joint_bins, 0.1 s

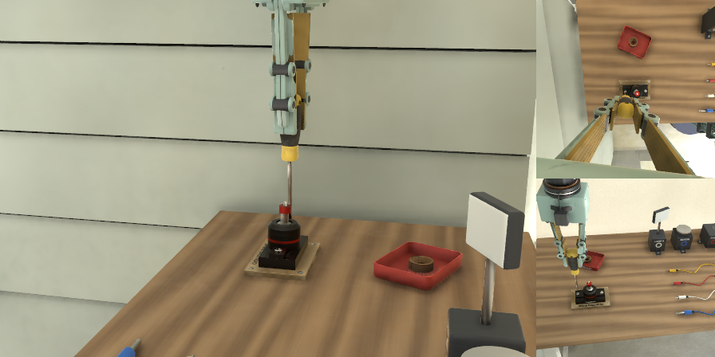R joints 30 41 87 0 53 -110, 775 -425 1065, 0 0 -100, -99 17 0, 30. Torso joints 161. Camera -237 -620 1234, 94 21 -25, 22 -98 0

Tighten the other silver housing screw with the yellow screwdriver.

128 129 128 128 127 128 31 128
